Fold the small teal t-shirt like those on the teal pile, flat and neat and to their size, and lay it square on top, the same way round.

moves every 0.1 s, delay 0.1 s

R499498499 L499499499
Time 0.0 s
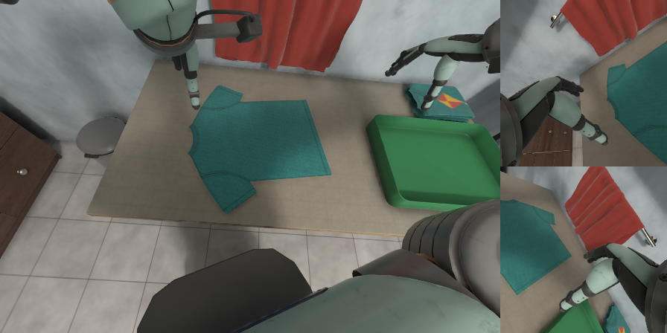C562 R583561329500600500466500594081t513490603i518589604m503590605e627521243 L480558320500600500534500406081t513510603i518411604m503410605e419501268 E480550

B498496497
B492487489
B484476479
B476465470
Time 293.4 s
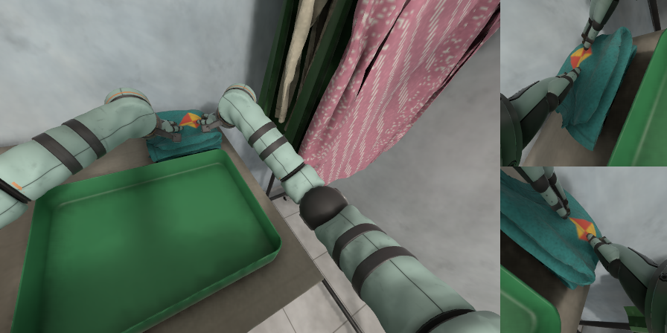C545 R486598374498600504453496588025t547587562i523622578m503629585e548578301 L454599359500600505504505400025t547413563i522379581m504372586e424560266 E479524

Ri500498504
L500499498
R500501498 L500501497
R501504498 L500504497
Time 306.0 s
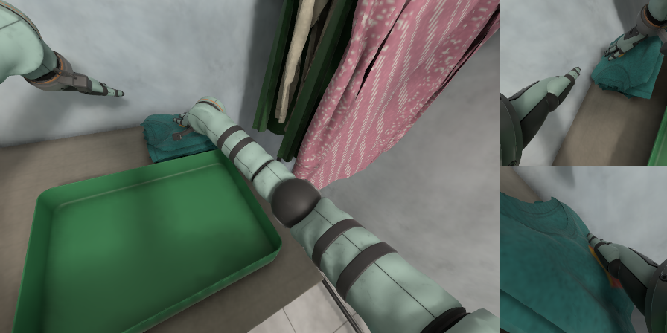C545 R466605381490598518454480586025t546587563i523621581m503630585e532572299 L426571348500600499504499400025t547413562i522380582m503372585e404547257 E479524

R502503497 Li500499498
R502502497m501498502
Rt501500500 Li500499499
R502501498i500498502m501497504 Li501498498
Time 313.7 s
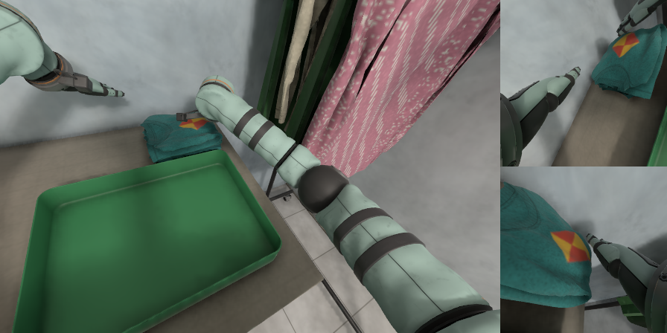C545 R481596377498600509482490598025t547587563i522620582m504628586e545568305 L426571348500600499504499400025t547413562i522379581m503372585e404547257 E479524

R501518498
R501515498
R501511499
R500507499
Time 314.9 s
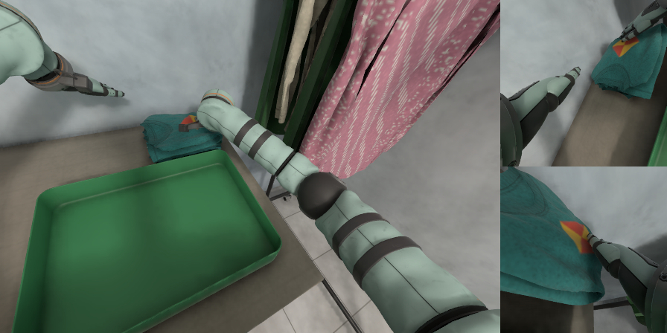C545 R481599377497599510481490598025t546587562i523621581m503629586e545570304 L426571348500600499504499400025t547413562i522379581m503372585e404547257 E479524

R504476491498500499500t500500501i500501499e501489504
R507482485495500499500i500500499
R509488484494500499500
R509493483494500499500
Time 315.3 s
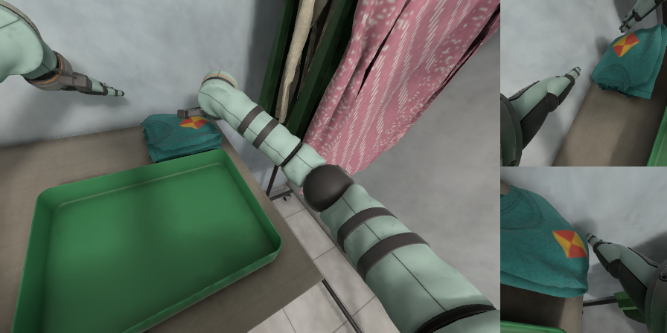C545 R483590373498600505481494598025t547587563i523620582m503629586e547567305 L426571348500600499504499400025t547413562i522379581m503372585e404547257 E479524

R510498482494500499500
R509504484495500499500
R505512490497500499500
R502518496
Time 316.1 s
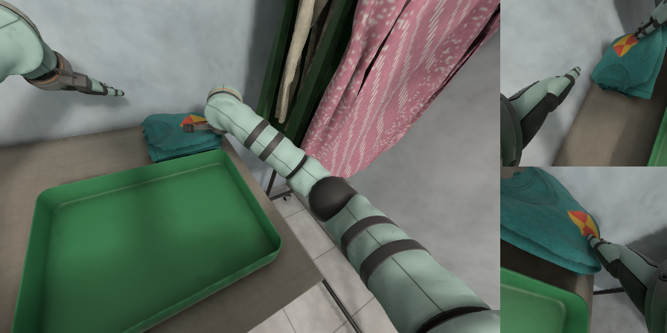C545 R487600366500600497481503598025t546587563i523620581m503629585e552574304 L426571348500600499504499400025t547413562i522379581m503372585e404547257 E479524

hold
hold
R500501499i499499502
Rm500498502
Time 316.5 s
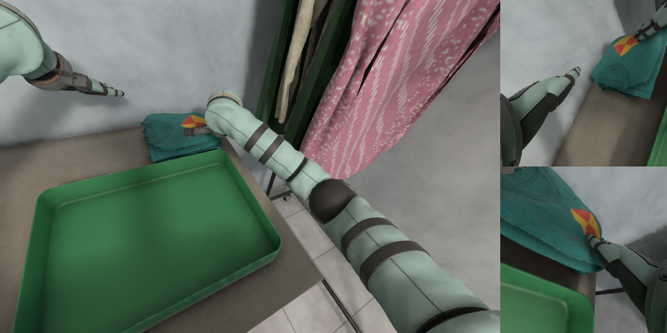C545 R487601366500600498481502598026t546587563i523622580m503630584e552574304 L426571348500600499504499400025t547413562i522379581m503372585e404547257 E479524

Rm501498503
R501500499i499498503
Rm501497503
hold
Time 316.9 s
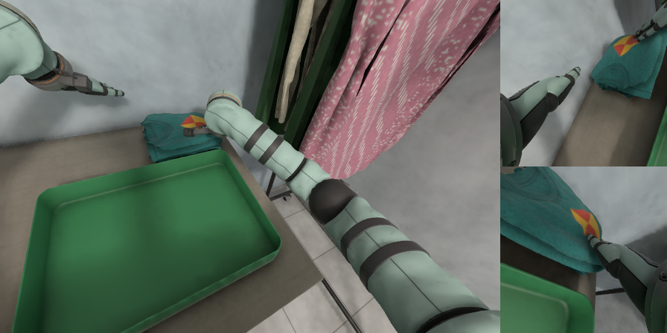C545 R487601366500600498481502598026t546587563i522622580m503630585e552574304 L426571348500600499504499400025t547413562i522379581m503372585e404547257 E479524

Ri500497503m501497503
hold
Ri500498502m501497504
hold
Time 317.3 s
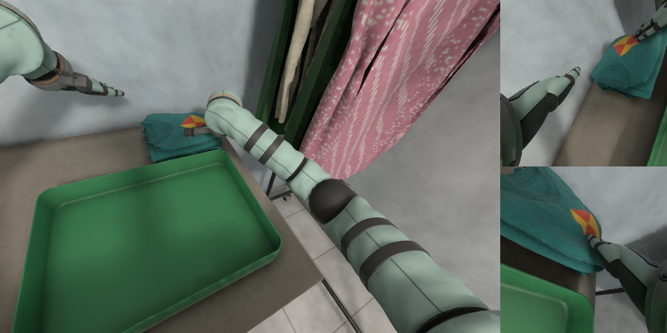C545 R487601367500600498481502598026t546587563i522621581m504630585e552574304 L426571348500600499504499400025t547413562i522379581m503372585e404547257 E479524

R501494498m501496504
R501485498
R500478499i500498502
R500476498i500500499m500501499
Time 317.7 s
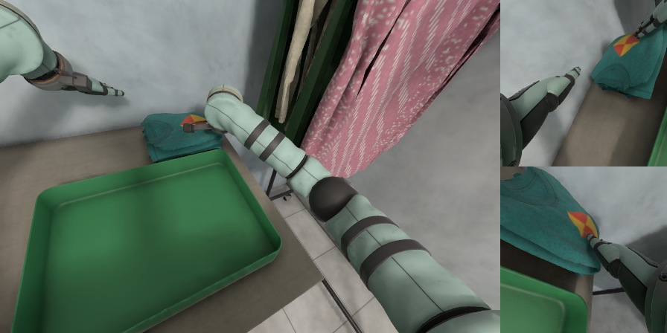C545 R487596366500600497481503598023t546587563i522619583m504626589e552572304 L426571348500600499504499400025t547413562i522379581m503372585e404547257 E479524

R503481493498500499500i500501499m499503497
R506488488496500499500
R508492485494500499500i500501499
R508494484493500498500
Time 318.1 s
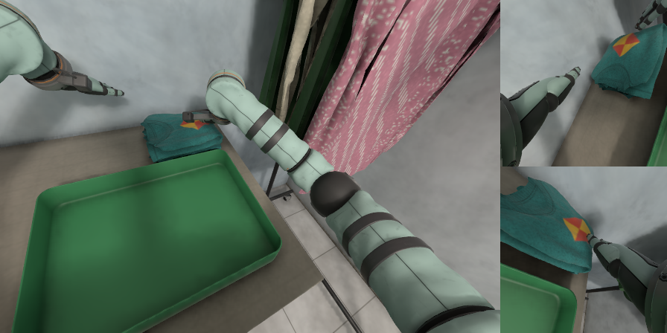C545 R489591362501600492481508598025t546587563i522620582m504628586e553570305 L426571348500600499504499400025t547413562i522379581m503372585e404547257 E479524

R508494483494500498500
R508494483494500498500
R506502488495500499500
R502513495
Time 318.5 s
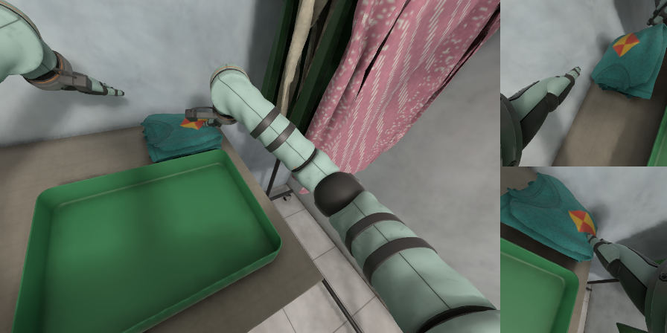C545 R492590356503599484481517597025t546587563i522620581m504629586e555571305 L426571348500600499504499400025t547413562i522379581m503372585e404547257 E479524

R500518498
R500517499
R501513499
R501508498
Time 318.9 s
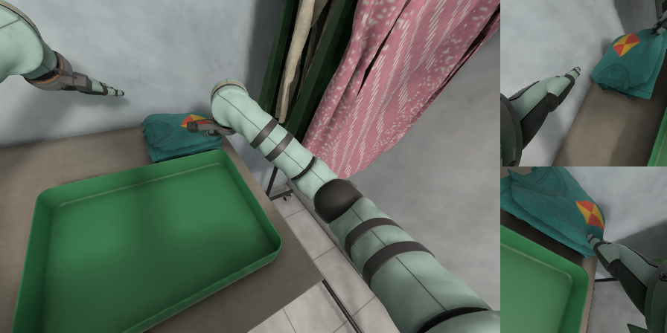C545 R492597356503599483481517597026t546587563i523621581m503630584e555575304 L426571348500600499504499400025t547413562i522379581m503372585e404547257 E479524

R501506498
Rm501497503
Ri500498502m501496505
Ri500498503
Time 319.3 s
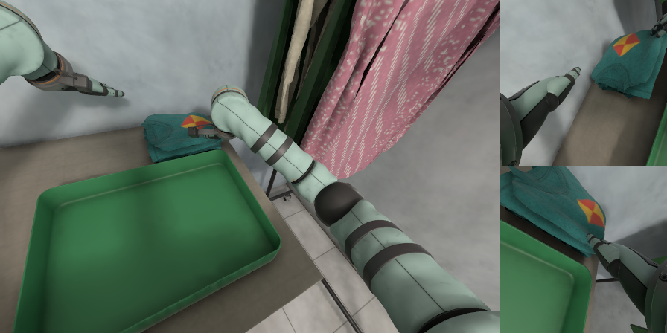C545 R492598356503599485481515597027t546587563i523622579m503631582e556576304 L426571348500600499504499400025t547413562i522379581m503372585e404547257 E479524

Rm501495506
Ri500497504m501495507
Rm501494507
Rm501494507
Ri499497503m501494507
Ri499497503m501493507
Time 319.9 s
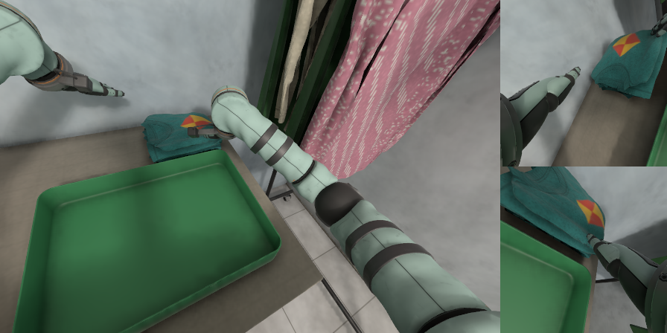C545 R492598356503599486481514597026t546587563i523621581m504631584e556576304 L426571348500600499504499400025t547413562i522379581m503372585e404547257 E479524

R500497499i499497503m501493508
R500489499
R501482499m501494507
R501478498
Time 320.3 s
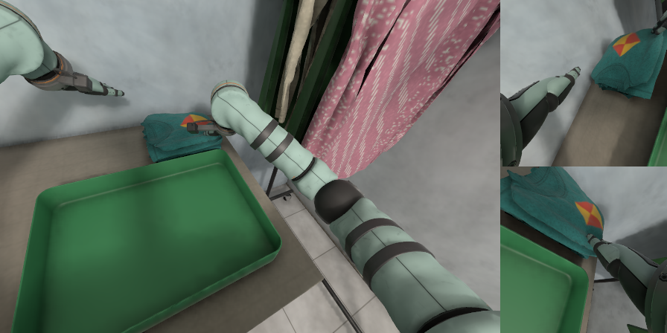C545 R492594356503599484481516597022t546587563i522618583m504625590e555573304 L426571348500600499504499400025t547413562i522379581m503372585e404547257 E479524

R497482494499499500500i500501499m500500499
R492491491499497500500i500502498m499503496
R489496489499496499500m499504495
R489497489499495499500m499504496
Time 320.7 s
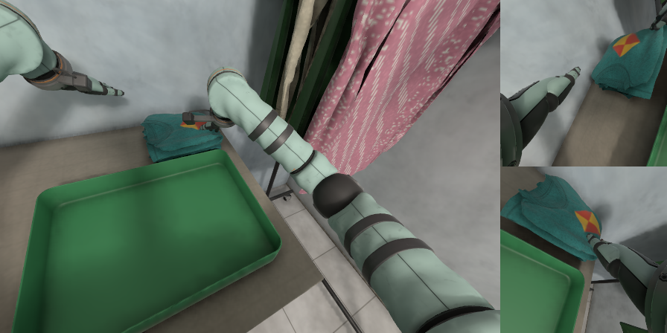C545 R489590353505598483478518596023t546587563i522620582m504626588e553571305 L426571348500600499504499400025t547413562i522379581m503372585e404547257 E479524

R489497489499495500500
R489497488499496500500
R493504491500497500500
R498514496
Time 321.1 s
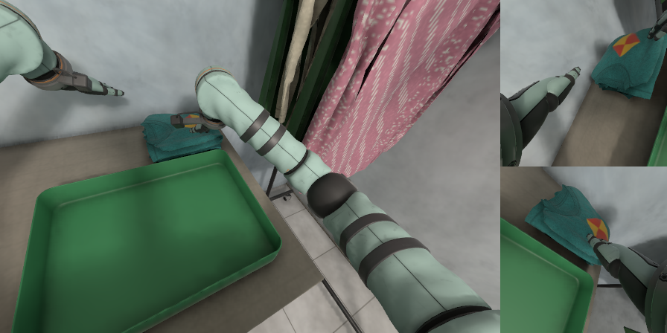C545 R484590349506598482472519594025t546587563i522620582m503629586e551572304 L426571348500600499504499400025t547413562i522379581m503372585e404547257 E479524

R500519499
R501517499
R501513499
R501512499
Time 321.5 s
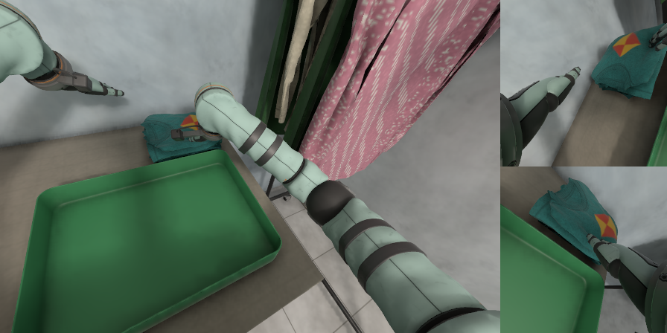C545 R484597349505599484472517594026t546587563i522621581m503631583e551576304 L426570348500600499504499400025t547413562i522379581m503372585e404547257 E479524

R501510500i501500500m501497504
Ri501499501m501495505
R501507501m501494507
Ri501498502m501493508
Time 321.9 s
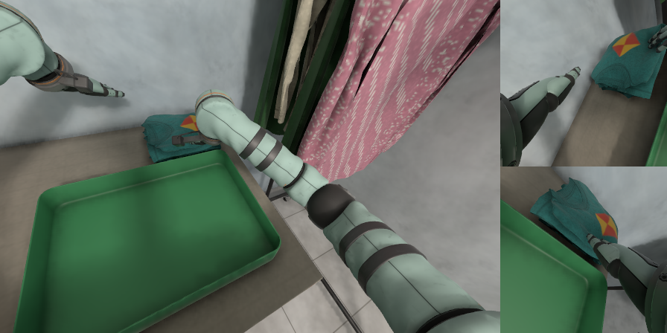C545 R484598350505599486471514595028t546587563i522622580m503633580e552577304 L426571348500600499504499400025t547413562i522379581m503372585e404548258 E479524

R501499500495500499500m501492509
R501490500i501498503m501492510
R501481500m501491510
R501474499i500499502m501492509
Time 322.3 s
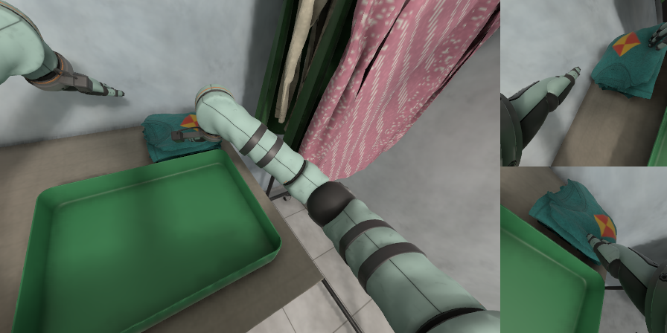C545 R484594349505599484472517594024t546587563i523620582m504627587e551574303 L426571348500600499504499400025t547413562i522379581m503372585e405547257 E479524

R497476495498498499500i499500500 L501496497500500500500
R492482491499495500500m500503498
R489490491499494500500i499501498m499505495
R488496491500494500500i500501499m499505495
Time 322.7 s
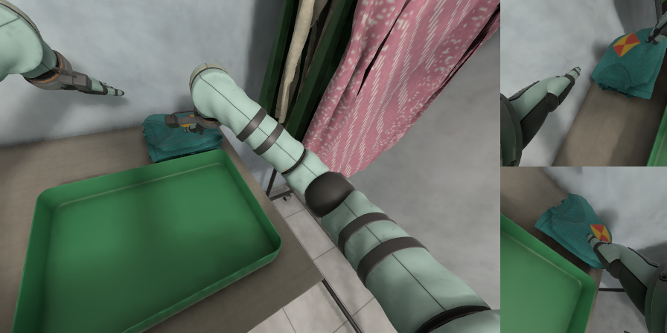C545 R482587347506598483467518593023t546587563i522620582m504625590e549571305 L426570348500600499504499400025t547413562i522379581m503372585e404547257 E479524

R487502490500494500500m499501498
R488506490500493500500m500499500
R492511493500495500500i500500499
R497517496i500499500m500503496
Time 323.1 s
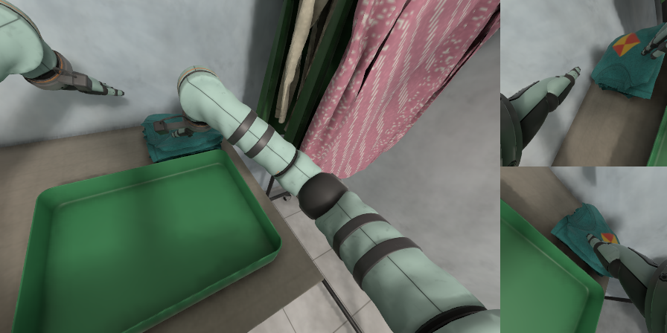C545 R476590343508598483458519589023t546587563i522621581m504624591e546572303 L426571348500600499504499400025t547413562i522379581m503372585e405547257 E479524

R500519499
R501518499
R502514499m500504495
R501513500m500500499
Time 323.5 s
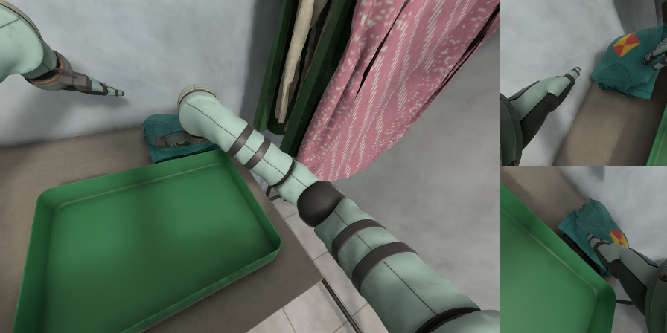C545 R475596344508599485458517589025t546587563i522620581m503629586e546575303 L426570348500600499504499400025t547413562i522379581m503372585e404547258 E479524

R501512501m500500499
Rm501499499
R501508502i500500501m501499500
Rm501497501
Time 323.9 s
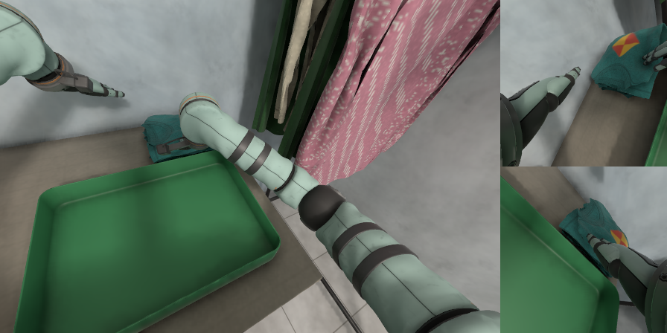C545 R475598344506599488458514590027t546587563i522621580m503632582e547578303 L425571348500600499504499400025t547413562i522379581m503372585e404548258 E479524

hold
Ri500498502m501495503
Ri500498503m501495504
Ri500497504m501494508
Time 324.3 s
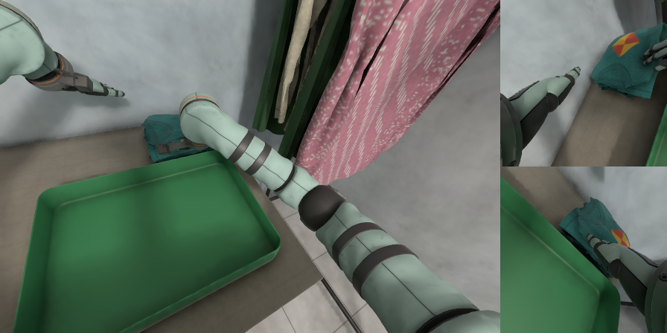C545 R475599344506599487458514589028t546587563i523622579m504633578e547578302 L426571348500600499504499400025t547413562i522379581m503372585e405547258 E479524

Rm501493509
R501498500i500497503m501493510
R501491500m501492511
R501485499i500498502m500492510
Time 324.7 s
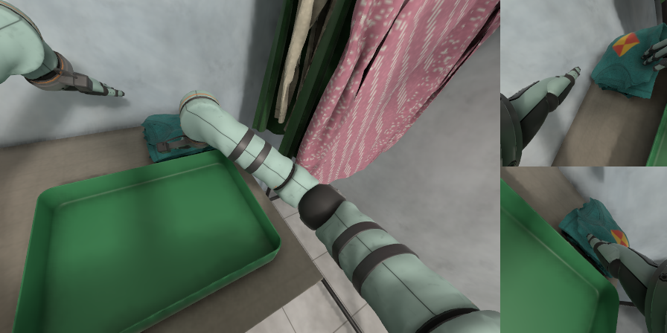C545 R475597344507599486458516589026t546587563i523621581m504630582e547576302 L426571348500600499504499400025t547413562i522379581m503372585e405547257 E479524

R501480498i499497503
R502483503499501500500i500499501m500495506
R503493510501501501500i500501499m500501500
R503499515503502501500m500504497
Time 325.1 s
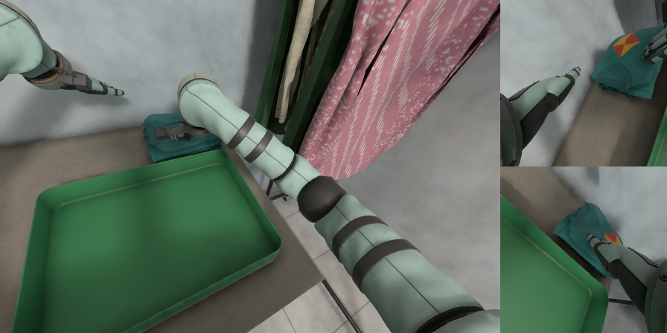C545 R476591346507599485459517589022t546587563i522619583m504624590e546572304 L426570348500600499504499400025t547413562i522379581m503372585e404547257 E479524

R502500516503502501500m500504496
R502499516503502502500
R503499515504502502500m500501498
R503500515504501502500
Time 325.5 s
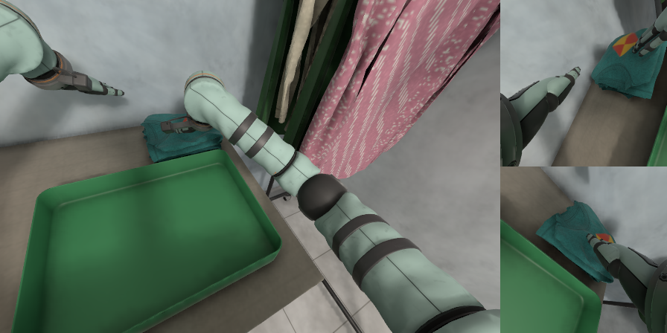C545 R477592353504599489461511591025t546587563i523620581m504628586e546571304 L426570348500600499504499400025t547413562i522379581m503372585e405547257 E479524

R503500515504501502500
R502506510
R501515503501501500500
R500519499
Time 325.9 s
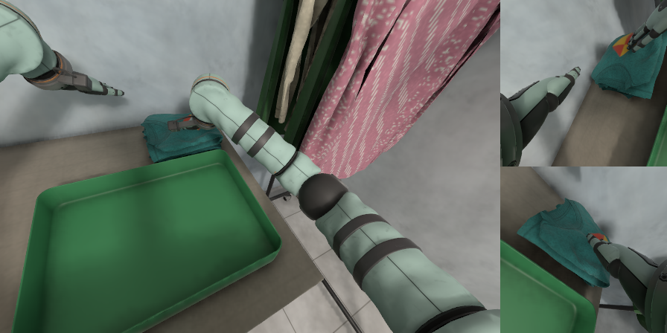C545 R477596358503600493462508592025t546587563i523620581m504629585e546572303 L426571348500600499504499400025t547413562i522379581m503372585e404547257 E479524

R501517499
R501514499
R501513499m500498504
R501511500m499496506
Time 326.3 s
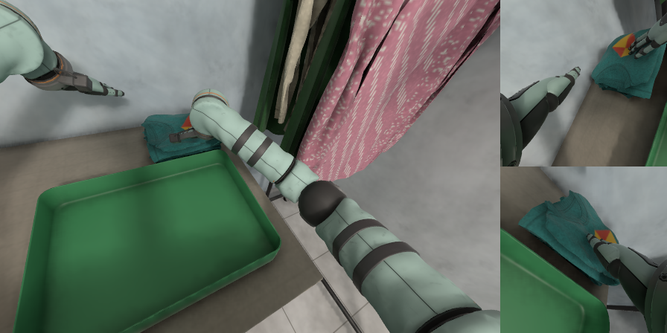C545 R477600359502600495462505592028t546587563i523622580m504633580e547575304 L426570348500600499504499400025t547413562i522379581m503372585e404547258 E479524

Ri500498503m500494508
Ri500497504m500492510
Ri500496505m500491511
R501500500i500497504m500490512
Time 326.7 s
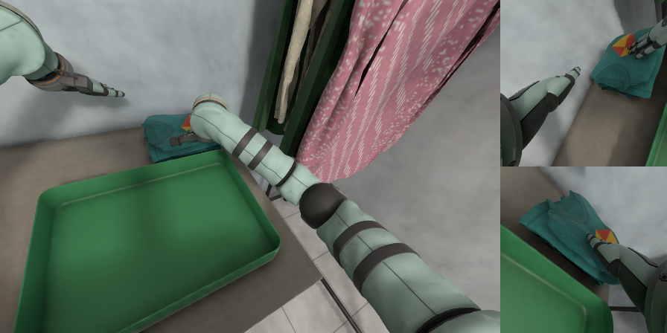C545 R477601359501600498462503593029t546587563i522623579m504633580e548577303 L426571348500600499504499400025t547413562i522379581m503372585e404548258 E479524

R501491500i500496504m500489513
R501483500i500496504m500489512
R501476499m499490510
R500477503499500500500i500500499
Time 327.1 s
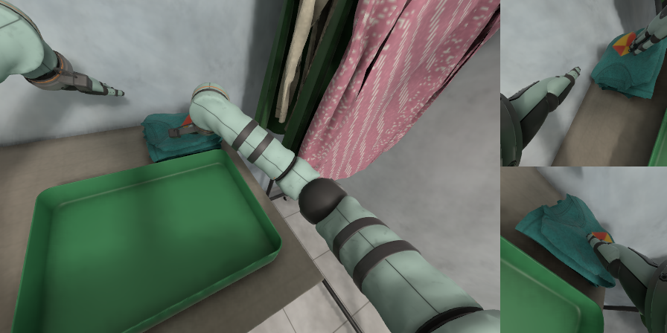C545 R477595359503600494462506592021t546587563i522618584m504624591e546572303 L426571348500600499504499400025t547413562i522379581m503372585e405547257 E479524

R497485511503500502500i500502498m499500500
R496495517505500502500m500506494
R496501519506500502500m500507493
R496506519506500502500
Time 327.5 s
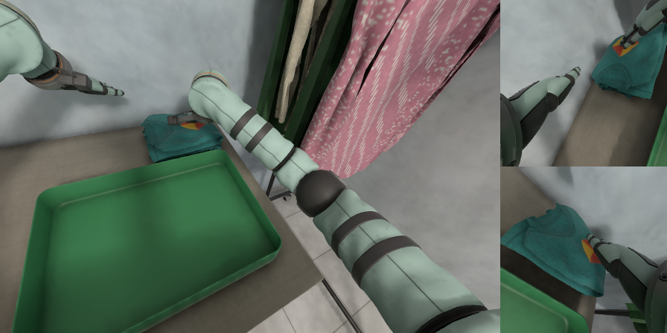C545 R475592366500600500462500593024t547587563i522620581m503626588e544569304 L426571348500600499504499400025t547413562i522379581m503372585e405547257 E479524

R496510518507500503500
R497515512
R499519504502500501500
R500519499
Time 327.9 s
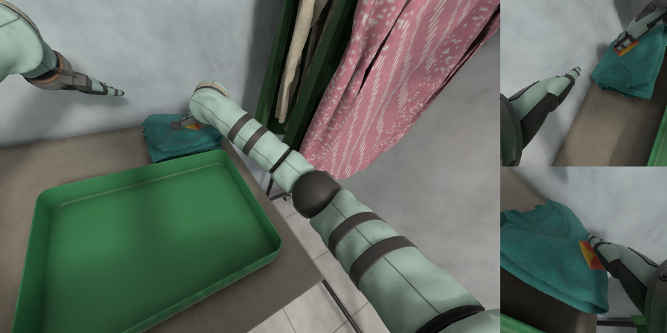C545 R473599372497600507462493592025t547587563i522620581m503629586e542570303 L426570348500600499504499400025t547413562i522379581m503372585e404547257 E479524

R501518498m501500500
R501514498
R502513499m501497504
R501511500m501495506
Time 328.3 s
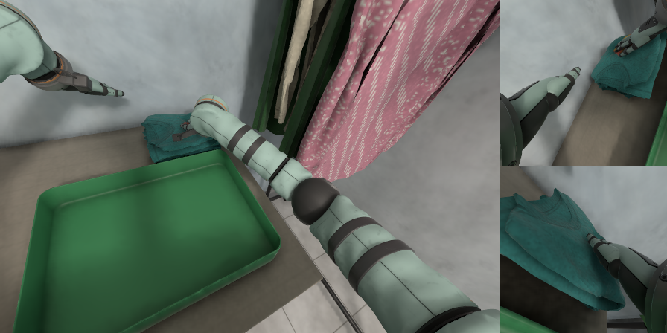C545 R473603373496600509462490592029t547587563i522623578m503633580e543573303 L426570348500600499504499400025t547413562i522379581m503372585e404547258 E479524

R501509500i501496505m501493509
Ri501495506m500491511
Ri501494507m501490512
Ri501493508m501489514
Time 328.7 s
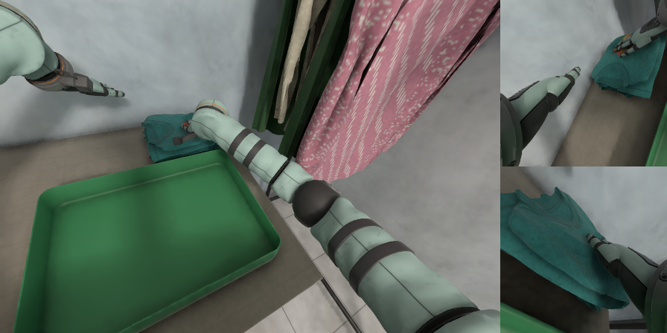C545 R473604373495599511463488592029t547587563i522624577m504634579e543575303 L426571348500600499504499400025t547413562i522379581m503372585e404548258 E479524

Ri501493509m501488514
Ri501492509m501487515
Ri501492509
Rm501486515
Ri501492508m501485515
R502507499i501492509m501484515
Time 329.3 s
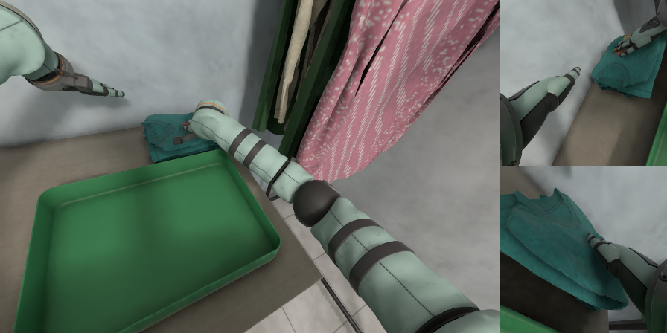C545 R473604373495599512463487592027t547587563i522622580m504632582e544575303 L426571348500600499504499400025t547413562i522379581m503372585e404548258 E479524

R502501499i501492509m501484516
R502493499i501492508m500483516
R502485498494499497500i501492507
R502478497
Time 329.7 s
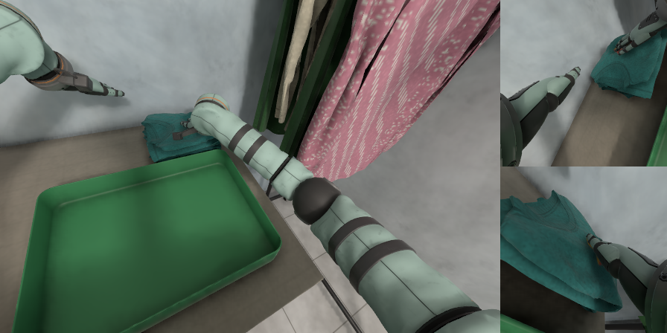C545 R473600373496599509462490592020t547587563i523616586m504624590e543572303 L426571348500600499504499400025t547413562i522379581m503372585e405547257 E479524

R503471498496499498500i500498502
R504467500497499499500i500504497m500496503e494476505
R505466502497498499500i499506494m500503497
R507466503497498499500i499506494m500508493
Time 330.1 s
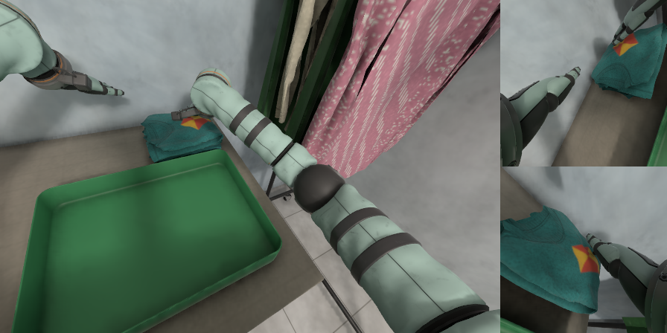C545 R475587373498600505460494592017t547587563i523617585m504616597e542564305 L426570348500600499504499400025t547413562i522379581m503372585e404547257 E479524

R508466504498498499500m500509492
R508467505498497499500m500508493
R507468504498497499500m500505495
R506469503499498499500m500504497
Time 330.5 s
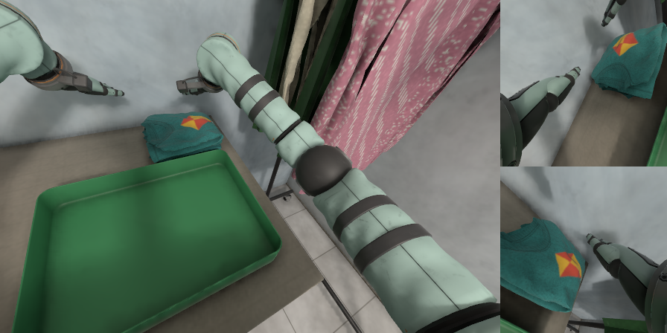C545 R477575375499600502457498590023t547587563i522620581m504625589e541557306 L426571348500600499504499400025t547413562i522379581m503372585e405547257 E479524

R505472503499498499500m500503497
R505475502499498500500
R504478501499498500500
R504482501499498499500
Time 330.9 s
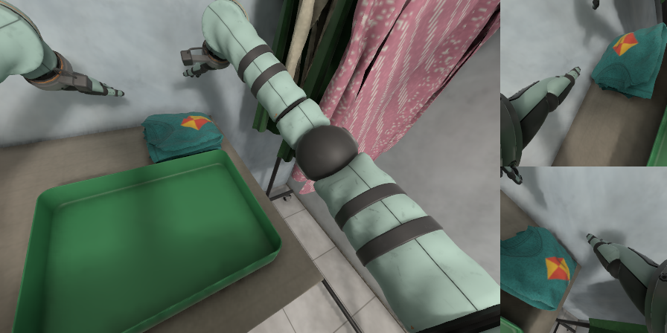C545 R479562378500600500454500589025t546587563i522621581m504629586e537545306 L426571348500600499504499400025t547413562i522379581m503372585e404547257 E479524

R503489499
hold
hold
hold
hold
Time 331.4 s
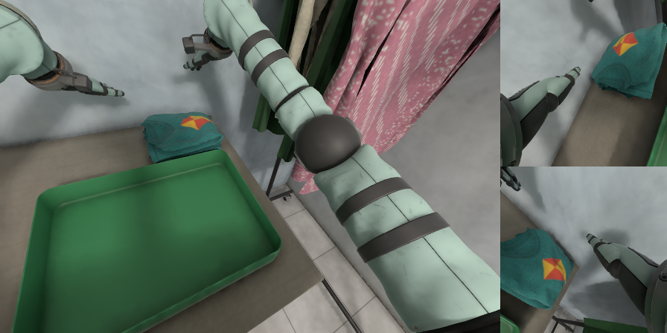C545 R480560378501600499453501588025t546587563i522621581m504629585e536542305 L426571348500600499504499400025t547413562i522379581m503372585e405547257 E479524

hold
R502499497
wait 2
R501500493 L504498497499501500500
R501502488499500499500 L507499495498502500500
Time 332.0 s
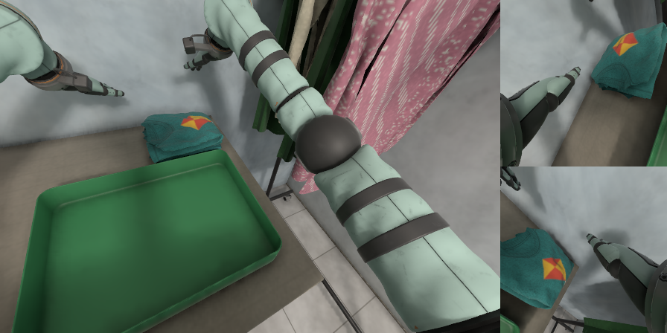C545 R480560378501600499453501588025t546587563i522621581m504629585e537543306 L426571348500600499504499400025t547413562i522379581m503372585e405547257 E479524

R502503486497500499500 L508499493498502500500
R501503486497500499500 L509499493497503500500
R501504485497500498500 L510500492497503500500
R501505483497500498500 L511502492497503500500
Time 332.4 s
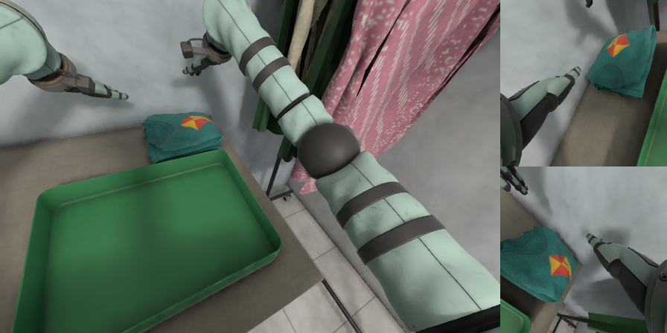C545 R480562373502600496453504588025t546587563i522621581m504629585e539547306 L430571345500600495500495400025t547413562i522379581m503372585e405547257 E479524

R501506482496500499500 L511503492497503500500
R501507483496500499500 L512503491496503500500
R501509483497500498500 L512504491496503500500
R501510482497500498500 L512505491497503500500
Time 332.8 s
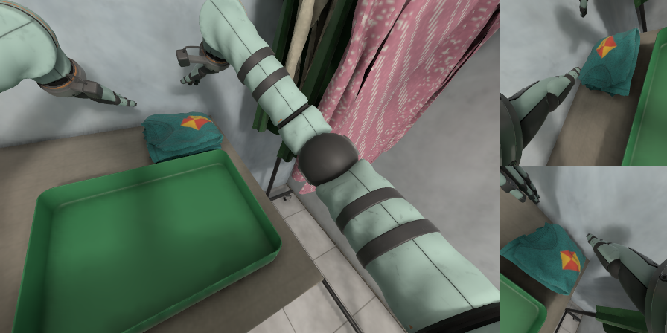C545 R480565366504600492453509588025t546587563i522621581m504629585e540551306 L434573342499600490496490401025t547413562i522379581m503372585e405547257 E479524

R501511482497500499500 L512506491498503500500
R501512482497500499500 L512507491498502500500
R501513482 L512508491498502500500
R501514483498500499500 L512509491498502500500
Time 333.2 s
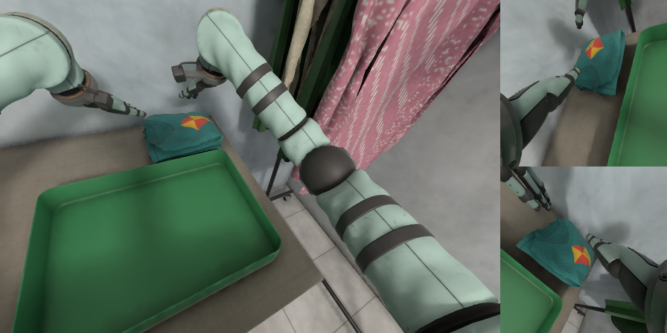C545 R480571358507599488453514587025t546587563i522621581m504629585e544559306 L439577338498599486491486401025t547413562i522379581m503372585e405549257 E479524

R501514483 L511509491
R501514483 L511509491499501500500
R501516484 L511511492
R501518484 L511512492
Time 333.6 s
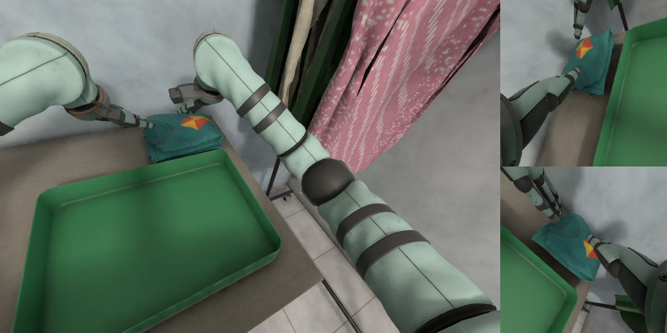C545 R480578351507599487453515587025t546587563i522621581m504629585e547566305 L444581335498599484489484402025t547413562i522379581m503372585e405552257 E479524

R501518485 L510514492
R501518488 L508515493
R501518491 L505515495
R501517494 L503514497
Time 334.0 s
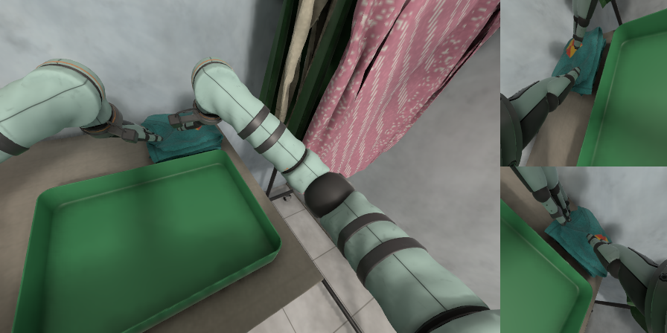C545 R481586346507599487454515587025t546587563i522621581m504629585e549572304 L448588332498599484490484402025t547413562i522379581m503372585e404555256 E479524

R501515497 L501514498
R500514499 L500512499
R500512499 L500510499
R500510499 L501509499
